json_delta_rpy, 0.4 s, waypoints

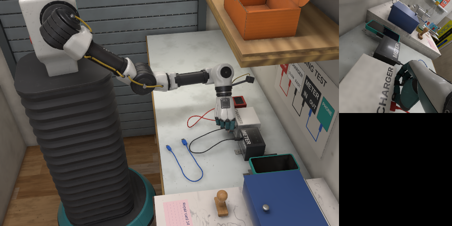R 547 -341 33, 11 -4 -99, -34 -94 0, 1, tips 12 35 105, 18 59 108, 7 43 64, -10 41 58, -21 40 52. Base. Camera 84 -1204 907, 19 75 -63, 96 -28 -4

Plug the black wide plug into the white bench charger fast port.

{"arm": {"position": {"x": 13.8, "y": -0.5, "z": 1.7}, "rotation": {"roll": 0.2, "pitch": -0.7, "yaw": -2.0}, "grip": 0.00, "thumb": {"thumb_x": 7.0, "thumb_y": 15.2, "thumb_z": -8.3}, "index": {"index_x": 4.1, "index_y": -18.1, "index_z": -10.5}, "middle": {"middle_x": 0.0, "middle_y": 1.0, "middle_z": -1.7}, "ring": {"ring_x": -1.0, "ring_y": 0.9, "ring_z": -0.9}, "little": {"little_x": -0.3, "little_y": 1.7, "little_z": -1.6}}}
